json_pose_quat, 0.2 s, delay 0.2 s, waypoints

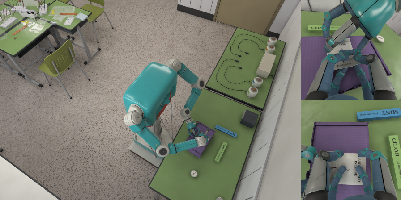R 489 31 874, 3 57 -82, 67 -62 -41, 42, tips 0 -30 124, 29 0 123, 0 26 122, -27 0 122. L 427 11 879, 76 -40 -51, 16 -64 75, 21, tips 0 16 123, 16 0 123, 0 -18 122, -17 0 123. Base. Camera 523 -735 2501, -32 44 -84, 84 54 -4
{"right": {"position": [0.489, 0.031, 0.874], "rotation": [0.275, -0.891, -0.340, -0.125], "gripper": 0.042, "thumb": [0.000, -0.030, 0.124], "index": [0.029, 0.000, 0.123], "middle": [0.000, 0.026, 0.122], "ring": [-0.027, 0.000, 0.122]}, "left": {"position": [0.427, 0.011, 0.879], "rotation": [0.345, 0.834, 0.245, 0.354], "gripper": 0.021, "thumb": [0.000, 0.016, 0.123], "index": [0.016, 0.000, 0.123], "middle": [0.000, -0.018, 0.122], "ring": [-0.017, 0.000, 0.123]}, "base": [0.000, 0.000, 0.000]}

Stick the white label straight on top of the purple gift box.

{"right": {"position": [0.489, 0.029, 0.871], "rotation": [0.274, -0.890, -0.343, -0.122], "gripper": 0.052, "middle": [0.000, 0.036, 0.125], "ring": [-0.034, 0.000, 0.124]}, "left": {"position": [0.428, 0.013, 0.878], "rotation": [0.342, 0.834, 0.244, 0.358], "gripper": 0.023, "middle": [0.000, -0.020, 0.122]}}
